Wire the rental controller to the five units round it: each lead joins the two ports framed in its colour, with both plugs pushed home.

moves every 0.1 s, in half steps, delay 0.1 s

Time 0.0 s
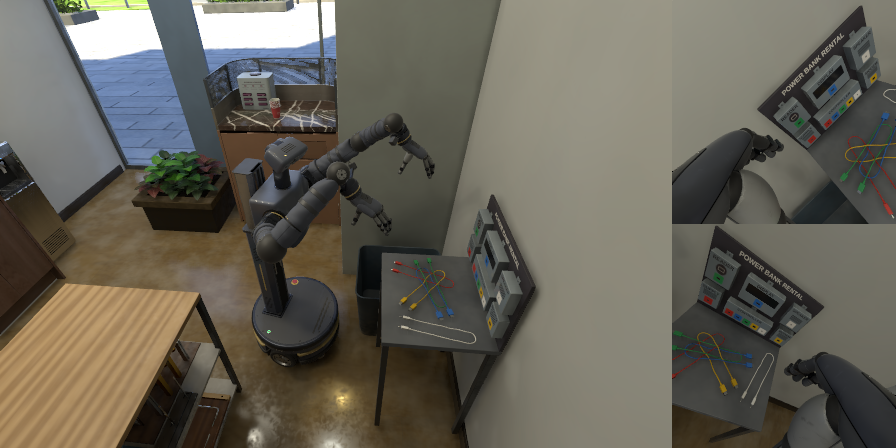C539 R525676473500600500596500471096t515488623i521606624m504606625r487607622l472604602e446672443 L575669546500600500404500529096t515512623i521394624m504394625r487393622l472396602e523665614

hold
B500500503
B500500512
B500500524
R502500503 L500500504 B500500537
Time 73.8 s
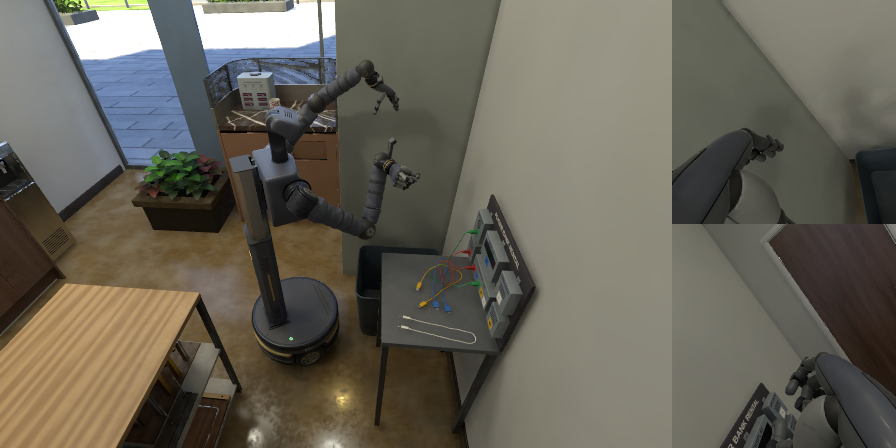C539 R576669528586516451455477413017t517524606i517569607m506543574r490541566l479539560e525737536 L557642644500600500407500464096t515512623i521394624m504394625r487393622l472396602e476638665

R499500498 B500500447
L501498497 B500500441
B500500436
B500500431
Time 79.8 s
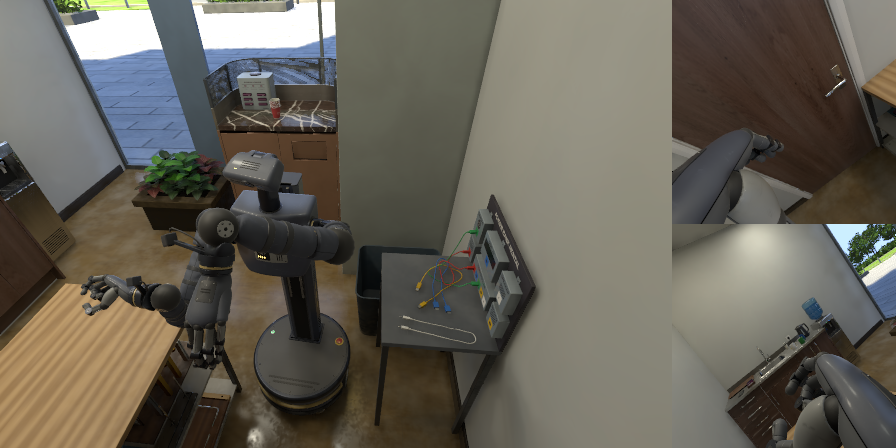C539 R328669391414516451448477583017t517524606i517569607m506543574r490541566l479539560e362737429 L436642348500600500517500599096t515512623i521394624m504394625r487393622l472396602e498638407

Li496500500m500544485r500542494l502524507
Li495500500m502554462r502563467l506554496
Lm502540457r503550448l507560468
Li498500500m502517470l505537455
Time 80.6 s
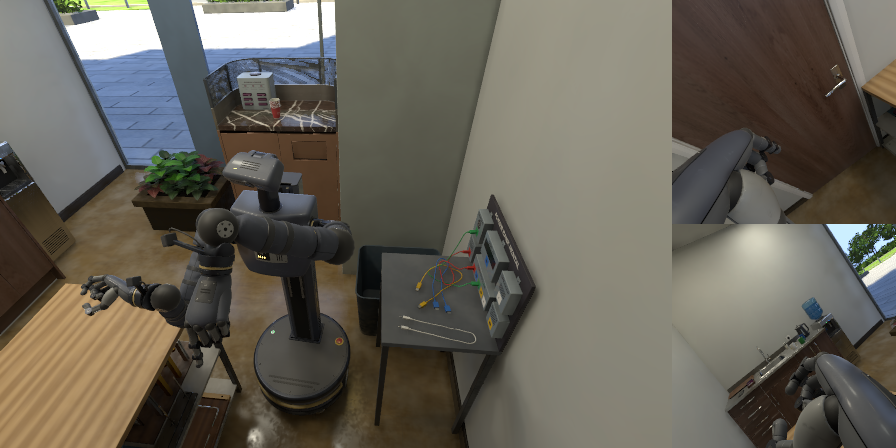C539 R328669391414516451448477583017t517524606i517569607m506543574r490541566l479539560e362737429 L437642348500600500517500599072t515512623i515395624m506457577r490461570l478462562e498638407

Lr500500498e491522484
Lr500500499e485530478
Le483532478
Le479532480
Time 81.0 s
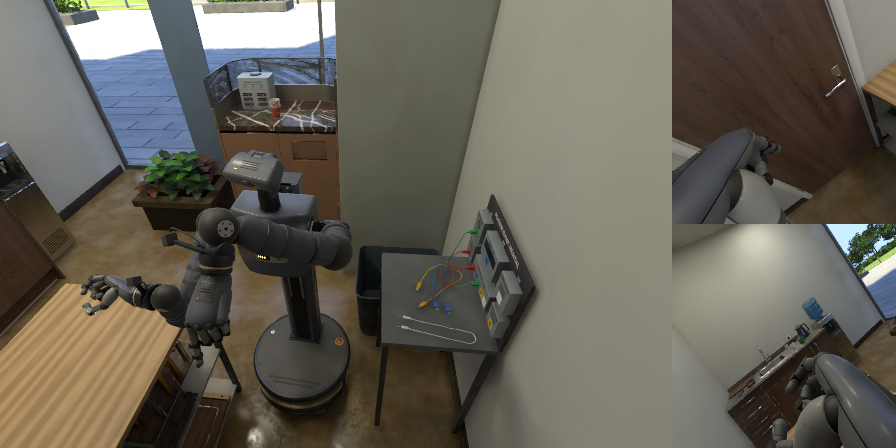C539 R328669391414516451448477583017t517524606i517569607m506543574r490541566l479539560e362737429 L437642348500600500516500599072t515512623i515394624m506457574r490460566l479461560e495644403

Le476532482
Le474532483
Le471530486
Le471528489
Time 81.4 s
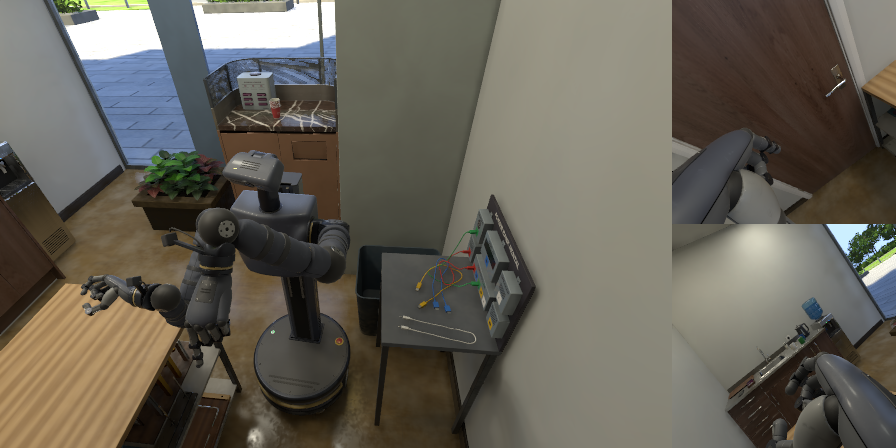C539 R328669391414516451448477583017t517524606i517569607m506543574r490541566l479539560e362737429 L437642348500600500517500599072t515512623i515394624m506457574r490460566l479461560e490650400

Le469526490
L502506499501502502500t500493502i500507502
L504522495505506509500t500488502i500511502
L512538489510510517500t500489501i500512501e537536483
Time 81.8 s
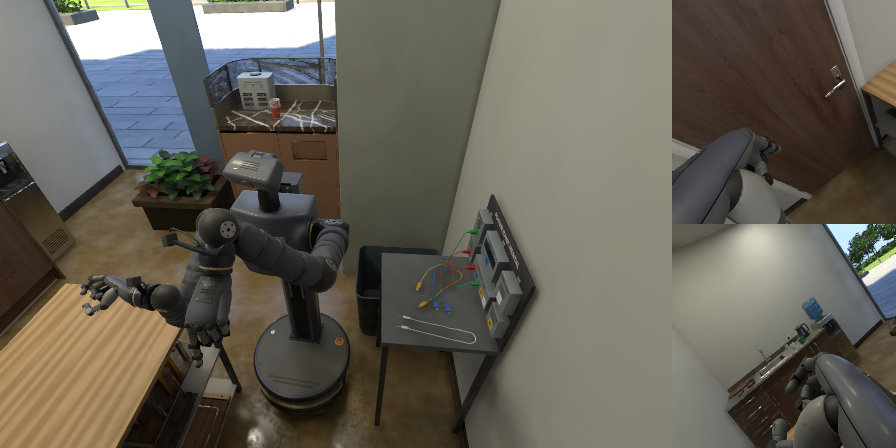C539 R327669391414516451448477583017t517524606i517569607m506543574r490541566l479539560e362737429 L436643347499600501518500598066t515509624i515399625m506457574r490460566l479461560e487656397

L522554483515514526500t500489500i500511500e560546479
L540564477516516532500t500491499i500510499e589564483
L561572474514514540500t500490500i500511500e610584487
L583576473513508546500t500489500i500511500e615604496
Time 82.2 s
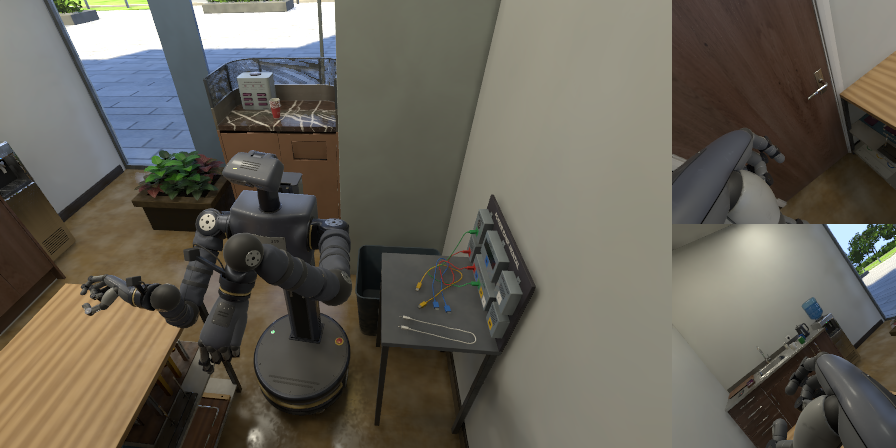C539 R328669391414516451448477583017t517524606i517569607m506543574r490541566l479539560e362737429 L442655344479597512528495596044t515494624i515414625m506457574r490460566l479461560e505669394

L601576474508500546500t500491500i500505500
L610578478504494544500t500497500i500504500
L613582488501490538500t500498500
L614586497499488535500i500504500
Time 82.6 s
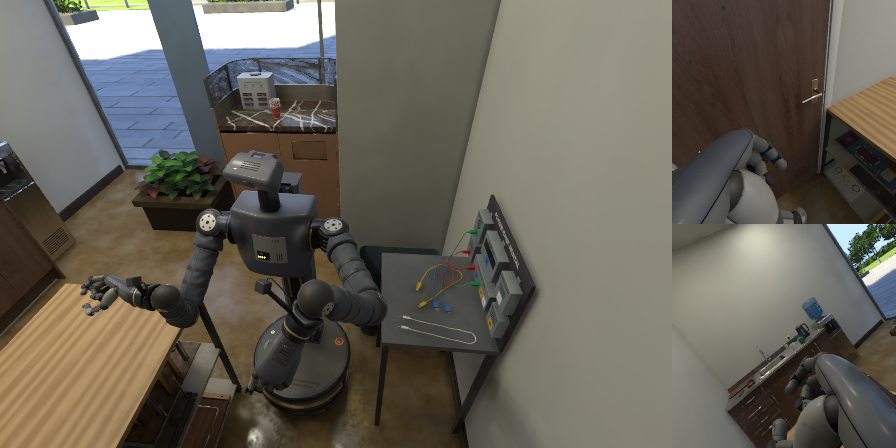C539 R328669391414516451448477583017t517524606i517569607m506543574r490541566l479539560e362737429 L462671339449584515528500596031t515485625i515422625m506457574r490460566l479461560e528694399

L611588508496486533500t501486498i501515498m500500498r500499498l500500498
L607592517495484531500t500499500i500499500m500500501r500499500l501500500
L603592526495482528500i499495500m500500501e604574620
L591582530496480525500r500500501l500500501e610532635
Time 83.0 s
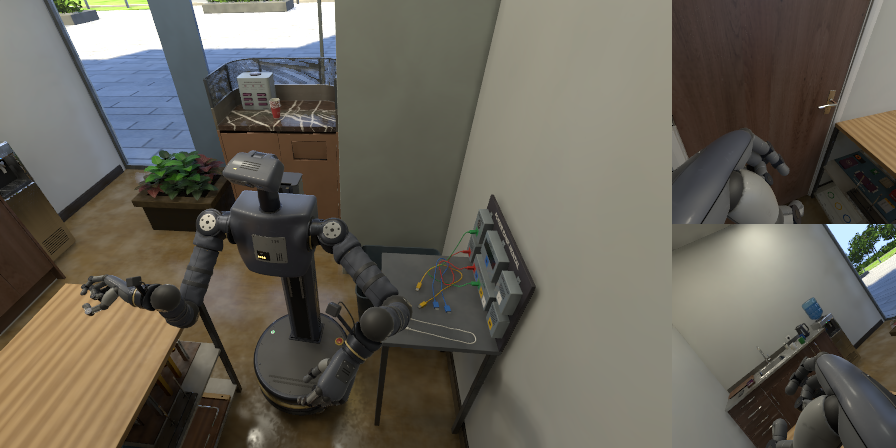C539 R328669391414516451448477583017t517524606i517569607m506543574r490541566l479539560e362737429 L485690341429570505516509598022t516479624i516428625m506457574r490459565l479461559e550715420

L572562532498482520500e594496623
L556548530497486515500e573478606
L550544527498488513500e561458594
L549542525500486512500e551452588
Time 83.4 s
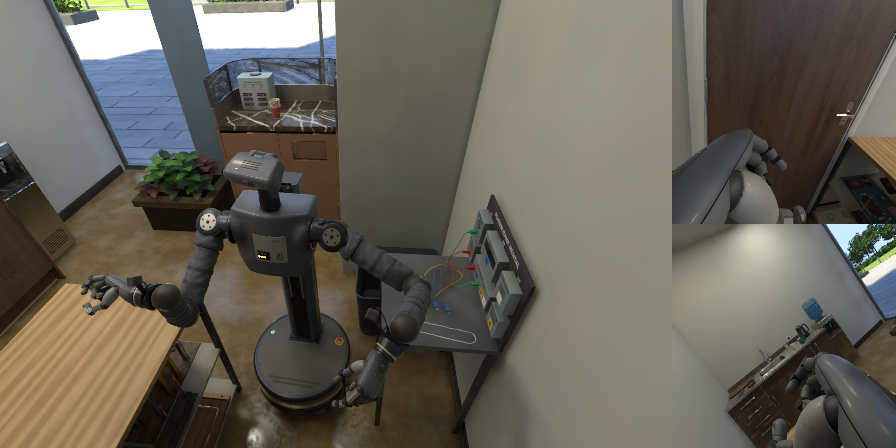C539 R328669391414516451448477583017t517524606i517569607m506543574r490541566l479539560e362737430 L500702347420559494502514599029t515484625i515423625m506457574r490459566l479461560e567711444

L544534523499486510500e535464572
L537530525498488508500e518496559
L537530525500490507500e504530551
L539530524501488506500
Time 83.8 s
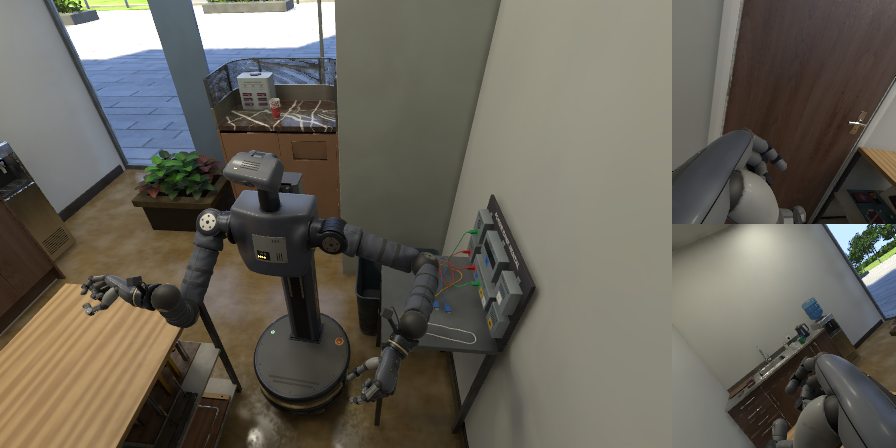C539 R328669391414516451448477583017t517524606i517569607m506543574r490541566l479539560e362737430 L508708352417553485492515599029t515484625i515423625m506457574r490459566l479461560e572709458

L544530528500486507500
L565540545499478510500
L592552567499470510500
L603554582500466507500
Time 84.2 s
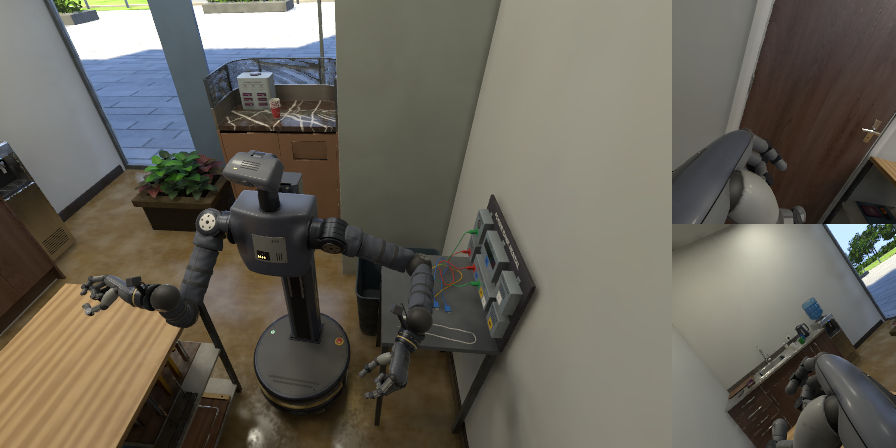C539 R328669391414516451448477583017t517524606i517569607m506543574r490541566l479539560e362737430 L521716360416548473477514596029t515484625i515423625m506457574r490459566l479461560e566726474

L600550585501464506500
L595544588502464503500e445546617
L592540592503464501500e442530612
L590534596503464498500e438520605
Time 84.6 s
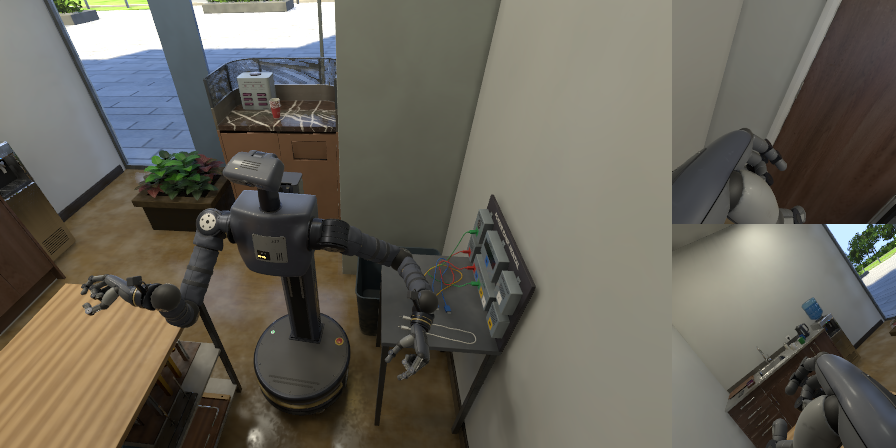C539 R328669391414516451448477583017t517524606i517569607m506543574r490541566l479539560e362737429 L542726378425545451452513587029t515484625i515423625m506457574r490459566l479461560e554737499

L589530599505464497500e436512597
L587530602506464494500e435504591
L581528604506464494500
L577526606509464495500
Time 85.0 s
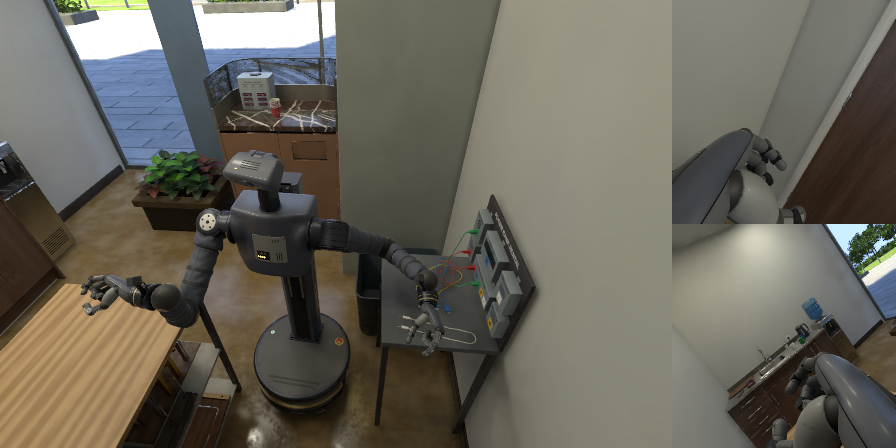C539 R328669391414516451448477583017t517524606i517569607m506543574r490541566l479539560e362737430 L562733399443549435430512571029t515484625i515423625m506457574r490459566l479461560e540739519

L574526608510464494500
L570530610510466494500
L569536611511466496500
L562540612512466497500
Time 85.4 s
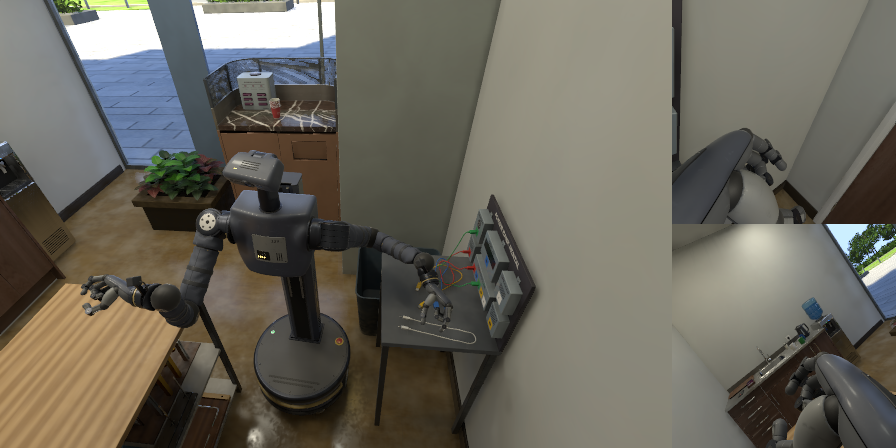C539 R328669391414516451448477583017t517524606i517569607m506543574r490541566l479539560e362737430 L578739422463556426415511551029t515484625i515423625m506457574r490459566l479461560e525736532

L556546613513466499500
L547552614514466501500
L540558613514468504500
L531562614514470504500e445476532
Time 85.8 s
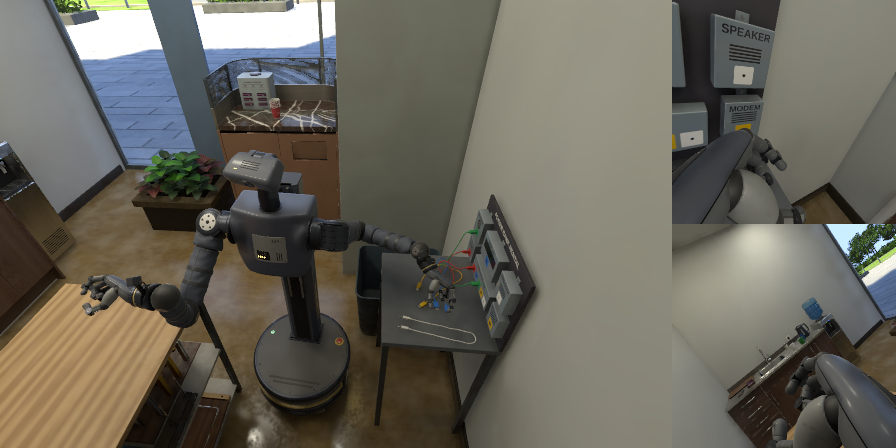C539 R328669391414516451448477583017t517524606i517569607m506543574r490541566l479539560e362737430 L590749447482564425404507529029t515484625i515423625m506457574r490459566l479461560e512734539

L524564613515470505500e457444546
L515556602515474505500e473424550
L509546587511478503500e476442535
L504536567508484502500
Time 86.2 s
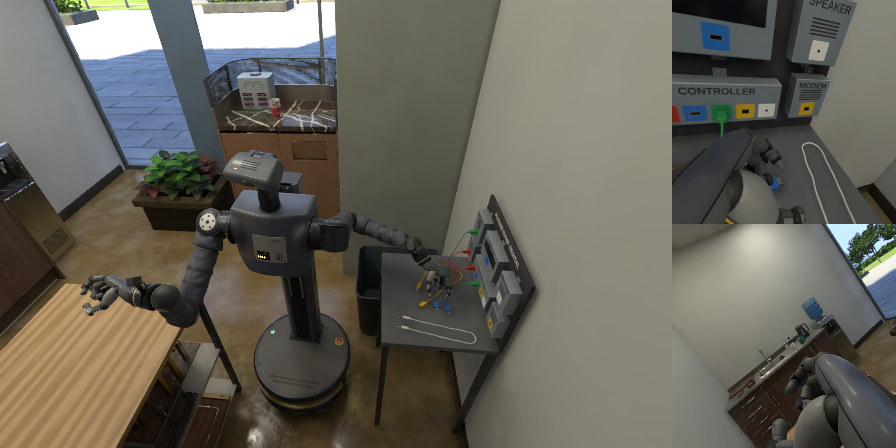C539 R328669391414516451448477583017t517524606i517569607m506543574r490541566l479539560e362737430 L595762470495571429400502509029t515484625i515423625m506457574r490459566l479461560e504722548

L501526546506488503500
L500514523
hold
hold
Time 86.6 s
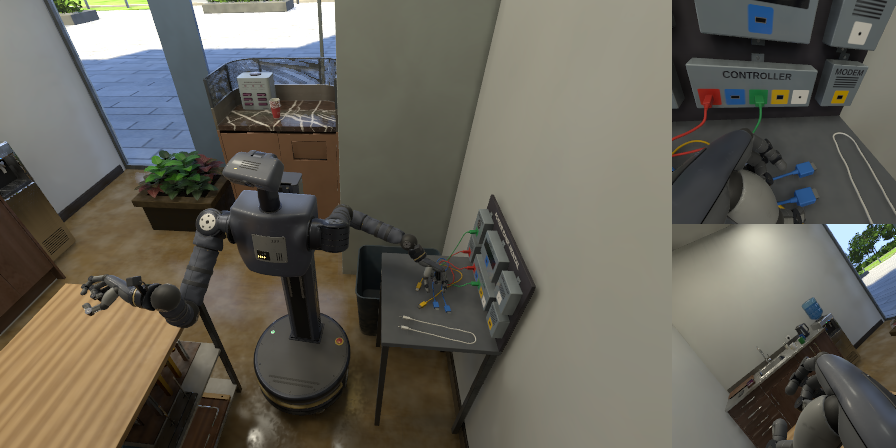C539 R328669391414516451448477583017t517524606i517569607m506543574r490541566l479539560e362737430 L596767478499573432400500502029t515484625i515423625m506457574r490459566l479461560e501721548

hold
L501524486t500494500i500505500e511502498
L502546471e523504496
L502552467t500494500i500505500e527506494
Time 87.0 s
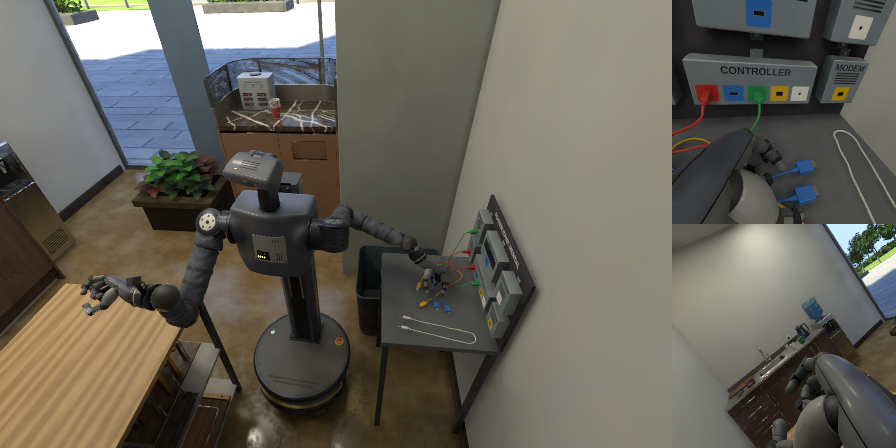C539 R328669391414516451448477583017t517524606i517569607m506543574r490541566l479539560e362737430 L596772475499573432400500502023t515479625i515426625m506457574r490459566l479461560e504722548

L500544472t500495500i500504500e522506494
L498530485t500495500i500504500e514502496
L497516495t500495500i500504500e507498500
L498508501t500495500i500504500e503498501
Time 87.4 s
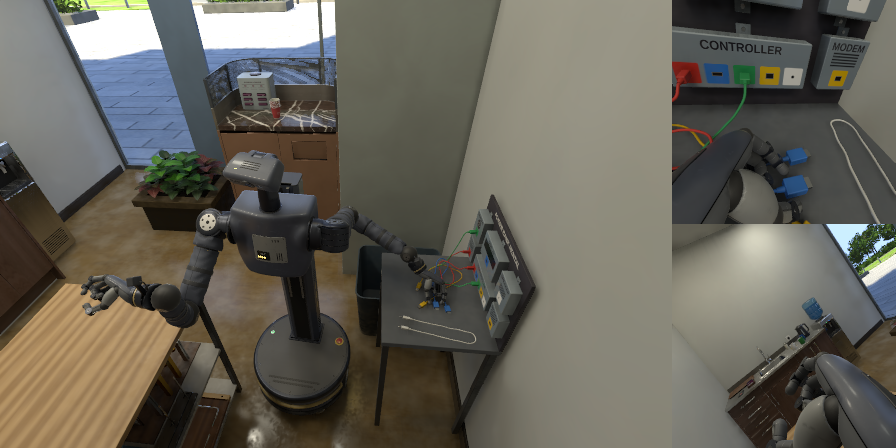C539 R328669391414516451448477583017t517524606i517569607m506543574r490541566l479539560e362737429 L596778472499573431400500502015t516474625i515431625m506457574r490459566l479461560e507722547

L500506500t499495500i500505500
Lt499494500
Lt498494500i500506500
Lt498494499i500506500
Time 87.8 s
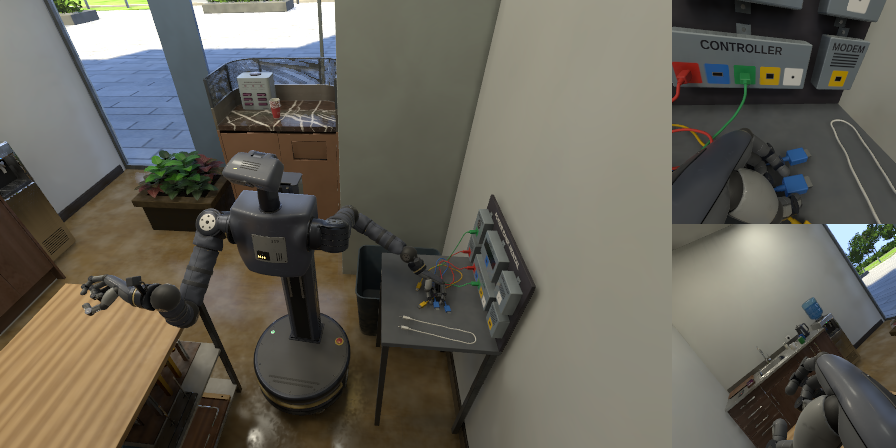C539 R328669391414516451448477583017t517524606i517569607m506543574r490541566l479539560e362737429 L596778472499573431400500502009t517469625i516434626m506457574r490459566l479461560e507722547

Lt498493499i500506500
Lt498493498i500507498
Lt500485495i502516495m500500497r500500498l500500498
L497504499501498502500t501477491i503524491r500500497l501500497
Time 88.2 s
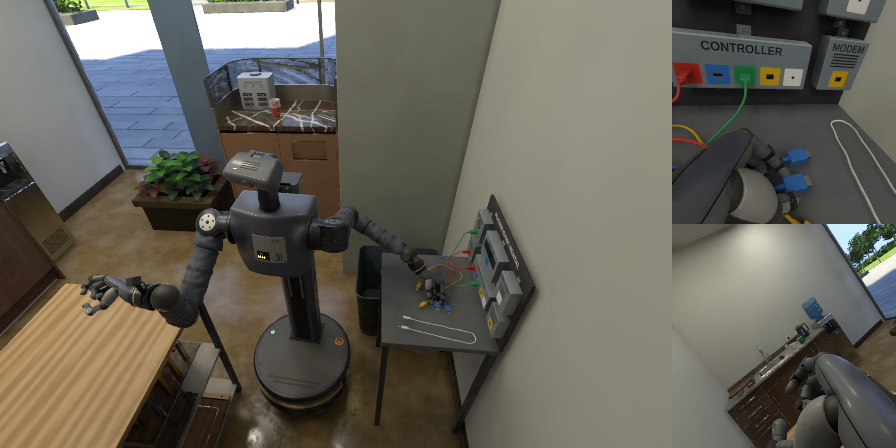C539 R328669391414516451448477583017t517524606i517569607m506543574r490541566l479539560e362737429 L596778472499573431400501502006t516467625i515435626m506457574r490459566l478461559e507722547

L498484501501490502500t501475491i504524491m500500497e487502501
L499462503498482501500m500500497r500500497l501499497e472508500
L501442506498468501500t501480493i503521493m500500497r500500497e452534489
L503438512498454501500t501486496i501515496m500500497l500500498e443556477
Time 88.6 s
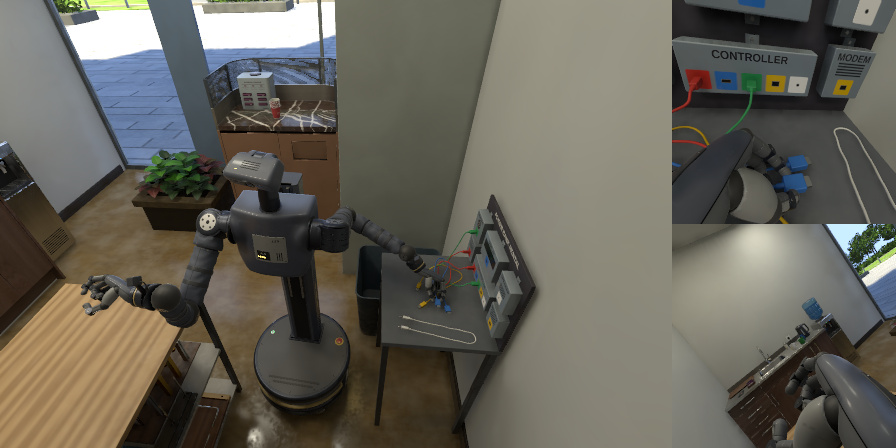C539 R328669391414516451448477583017t517524606i517569607m506543574r490541566l479539560e362737430 L596771472508572432401500489004t515465625i516435626m506456569r490459562l479460555e501725546

L509438523499444498500t501487496i501514496m500500497r500500497l500500498e458548476
L517442529499442498500t501485495i503516495m500500497l500500498e483530482
L525450536499440498500t501482494i502518494m500500497r500499497l500499498e507514489
L532462539497442499500t502480493i503520493m500500497l500499498e530502496
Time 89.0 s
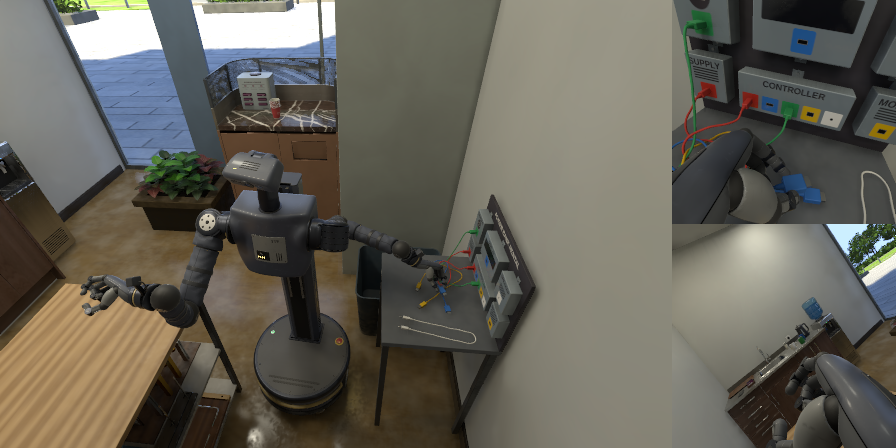C539 R328669391414516451448477583017t517524606i517569607m506543574r490541566l479539560e362737429 L600759479536572440414500449005t515466625i515435626m506456566r491459559l479460553e497733542

L540472541499442498500t502478492i503522492r499499498e539520484
L545482541499442498500t502480493i504520493m500499498l500499499e546544464
L552492534499442498500t502478492i504522492r499499499l500499499e558554448
L557502527499442498500t502476491i504524491m500499499e571552438
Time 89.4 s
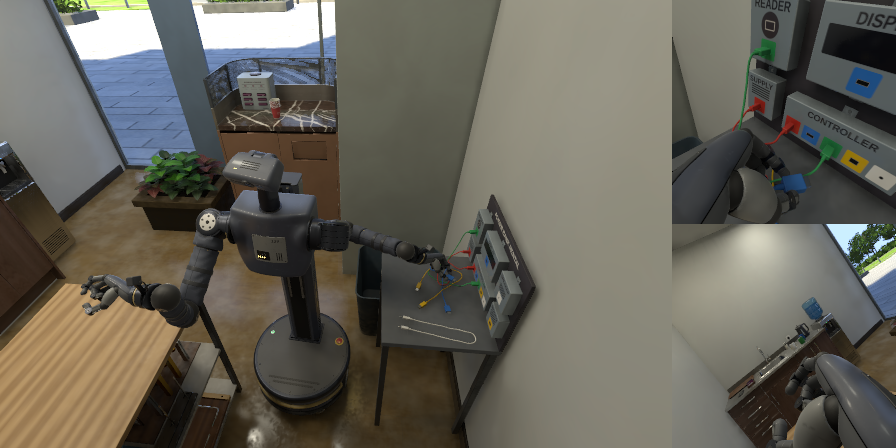C539 R328669391414516451448477583017t517524606i517569607m506543574r490541566l479539560e362737429 L610755488558571460443500418005t515466625i516436626m506456563r490458557l478458551e506740536

L561510518500442500500r500499499e582546430
L562516508500444500500r500499499e587540422
L557518499500450500500e582530422
L547516494500460500500e568518433
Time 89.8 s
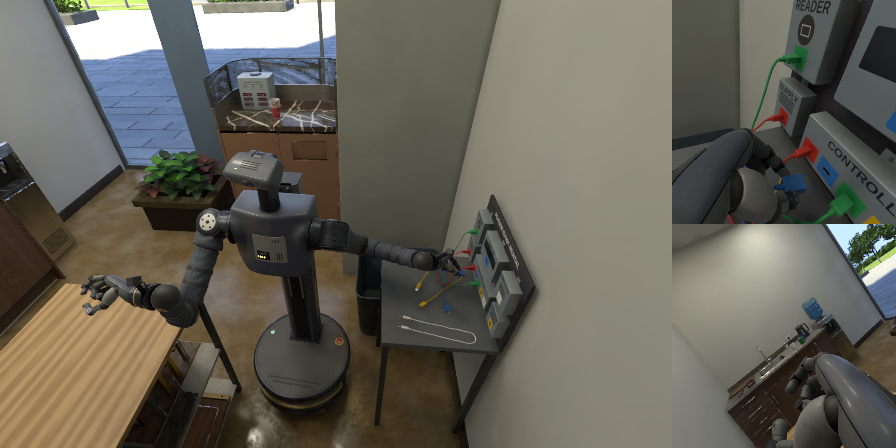C539 R328669391414516451448477583017t517524606i517569607m506543574r490541566l479539560e362737429 L623757492570570485480500402005t515466625i515436626m506455563r490457556l478458551e524748521

L527508494500476500500t502479493i504521493
L510502497t501486496i502514496
Lt501488496i502512496
L498500501
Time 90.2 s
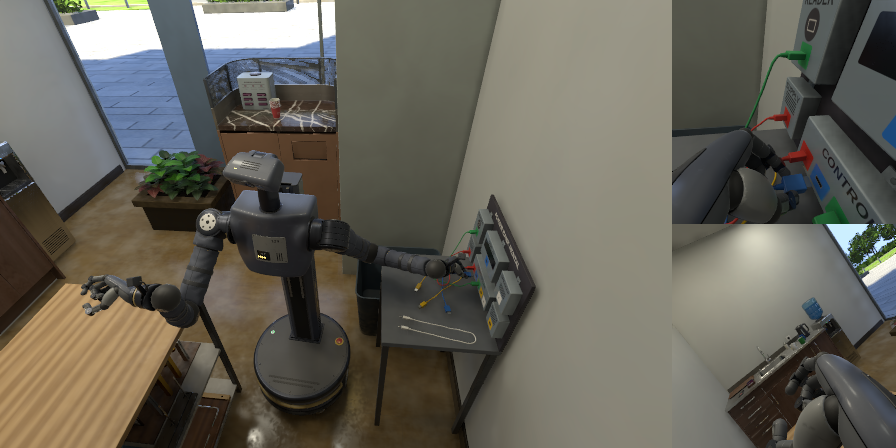C539 R328669391414516451448477583017t517524606i517569607m506543574r490541566l479539560e362737430 L627758492571570493490500400006t515466625i515435626m506455563r490457556l478458551e529749516

L502502499i502513497
L511504496498496501500
L518504492496492500500
L517504493
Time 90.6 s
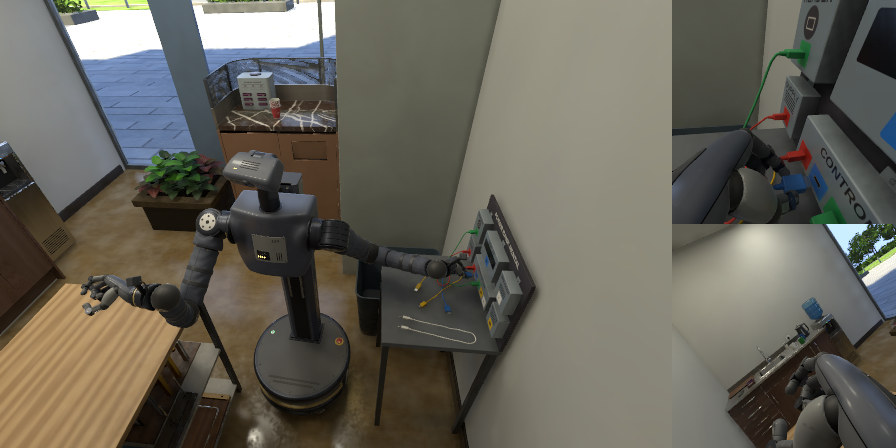C539 R328669391414516451448477583017t517524606i517569607m506543574r490541566l479539560e362737430 L629759491571570494493498400006t515466625i515435626m506455562r490457556l478458551e531749513

L510502497
L507500500500498500500
L509498499
Lt502487496i502514496
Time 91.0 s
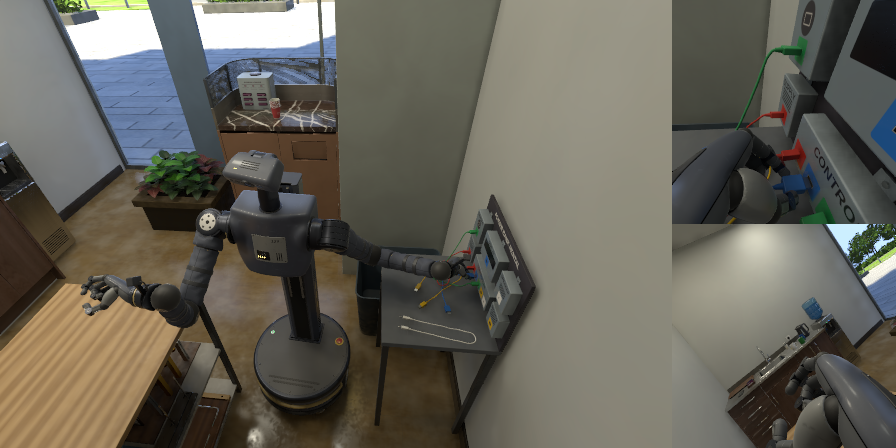C539 R327669391414516451448477583017t517524606i517569607m506543574r490541566l479539560e362737430 L630759490571570495495498400006t514466625i515435626m506455562r490457556l478458551e533749512

Lt503485496i502516495
Lt504482495i503519494
Lt504480493i503520493
L503502501t505476491i504523491
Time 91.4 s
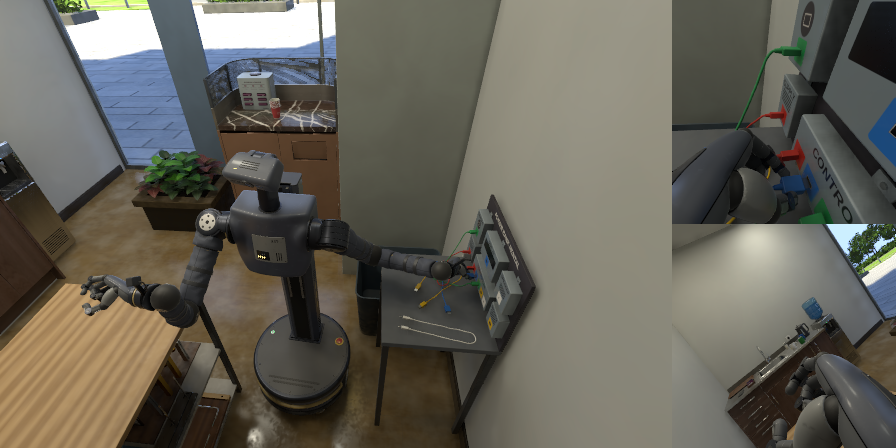C539 R327669391414516451448477583017t517524606i517569607m506543574r490541566l479539560e362737430 L630759490571570495495498400005t513466625i515436626m506455562r490457556l478458551e533749512

L491502501i504524491
L479502503
L481500504t503479492i504520493
Lt501485495i502514496
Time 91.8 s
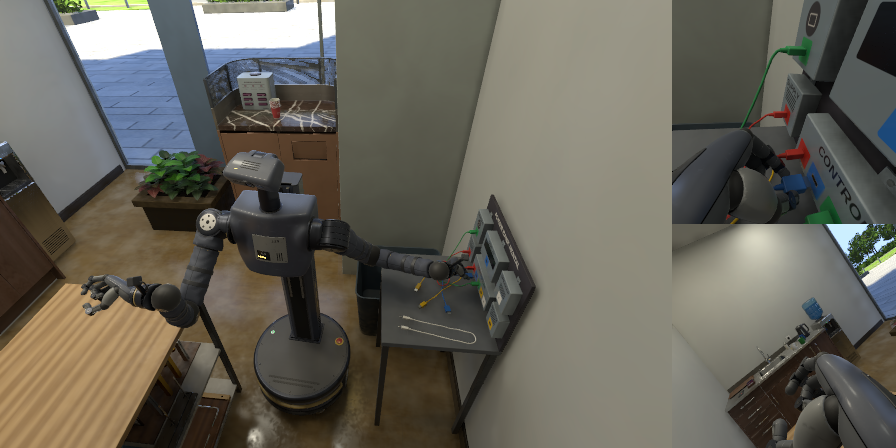C539 R328669391414516451448477583017t517524606i517569607m506543574r490541566l479539560e362737430 L628759491571570495495498400005t515466625i515436626m506455562r490457556l478458551e530750513

Lt501488496i502512496
hold
L502500499498500501500
L506496499491502501500i502512497e503496505
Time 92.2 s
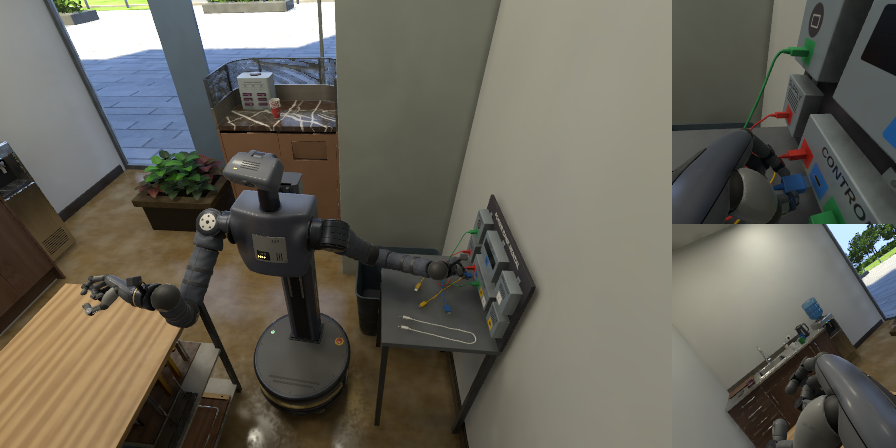C539 R328669391414516451448477583017t517524606i517569607m506543574r490541566l479539560e362737430 L628759491571570494495497400006t515466625i515436626m506455562r490457556l478458551e530750513

L511494498487504501500
L511494498491504501500
L509498499
L509500499
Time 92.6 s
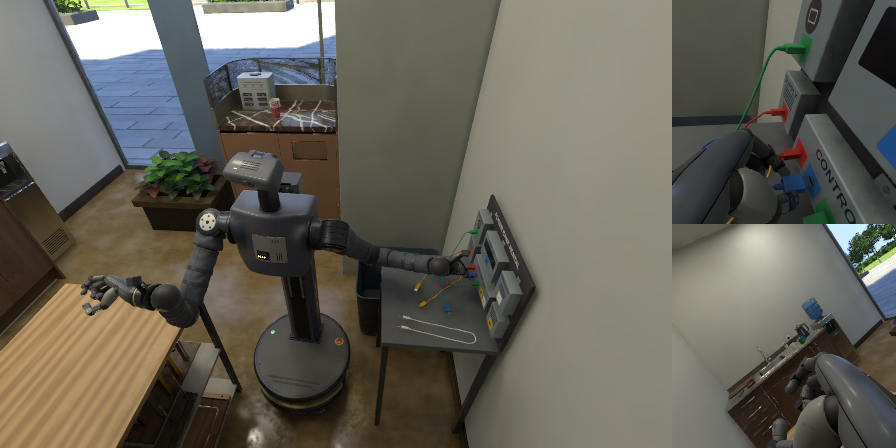C539 R328669391414516451448477583017t517524606i517569607m506543574r490541566l479539560e362737429 L630758490571570488492491401006t515466625i515435626m506455562r490457556l478458551e531749513

L509500499
L506500499
Lt503487496i502514496
Lt503485495i502516495
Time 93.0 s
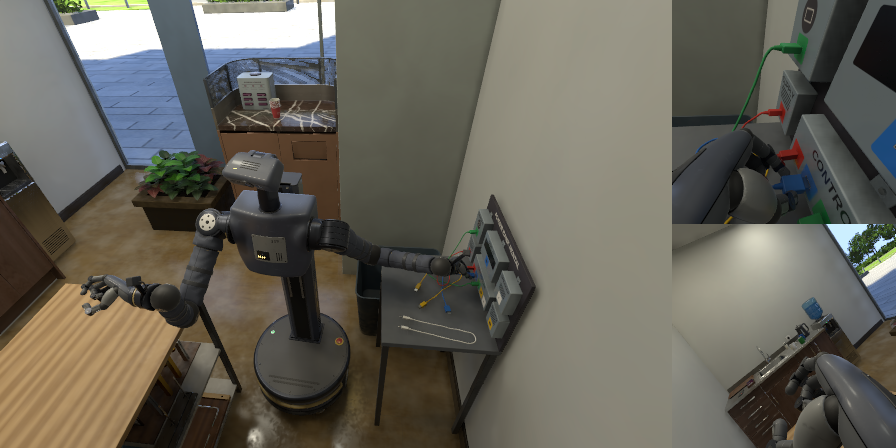C539 R327669391414516451448477583017t517524606i517569607m506543574r490541566l479539560e362737429 L631758490571570489493491401006t514466625i515435626m506455562r490457556l478458551e532749513

Lt504482494i503519494
L503502498498498497500t504479493i503521493
L502504499497494479500t504477492i504523492
L502506499495490459500t504477491i504524491
